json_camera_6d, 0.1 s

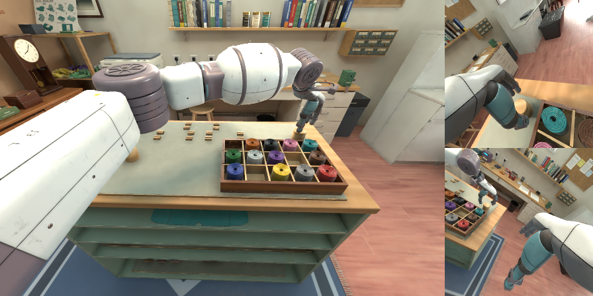R 579 -52 225, 0 79 61, 7 -61 79, 119, tips 21 -14 152, 30 130 154, 6 130 155. L 332 -96 657, 2 78 62, -74 43 -52, 66, tips 21 -14 153, 30 -101 155, 6 -101 155. Base. Head 4 38. Camera 432, 0 -79 -61
{"right": {"position": [0.579, -0.052, 0.225], "rotation": [-0.998, -0.042, 0.056, 0.070, -0.609, 0.790], "gripper": 0.119, "thumb": [0.021, -0.014, 0.152], "index": [0.030, 0.130, 0.154], "middle": [0.006, 0.130, 0.155]}, "left": {"position": [0.332, -0.096, 0.657], "rotation": [0.677, 0.444, -0.587, -0.736, 0.434, -0.519], "gripper": 0.066, "thumb": [0.021, -0.014, 0.153], "index": [0.030, -0.101, 0.155], "middle": [0.006, -0.101, 0.155]}, "base": [0.000, 0.000, 0.000], "head": [0.070, 0.657]}

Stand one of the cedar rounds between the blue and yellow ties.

{"right": {"position": [0.579, -0.052, 0.225], "rotation": [-0.998, -0.043, 0.056, 0.070, -0.609, 0.790], "gripper": 0.119, "thumb": [0.021, -0.014, 0.152], "index": [0.030, 0.130, 0.154], "middle": [0.006, 0.130, 0.155]}, "left": {"position": [0.333, -0.100, 0.676], "rotation": [0.672, 0.449, -0.589, -0.740, 0.435, -0.513], "gripper": 0.066, "thumb": [0.021, -0.014, 0.153], "index": [0.030, -0.102, 0.155], "middle": [0.006, -0.101, 0.155]}, "base": [0.000, 0.000, 0.000], "head": [0.067, 0.657]}
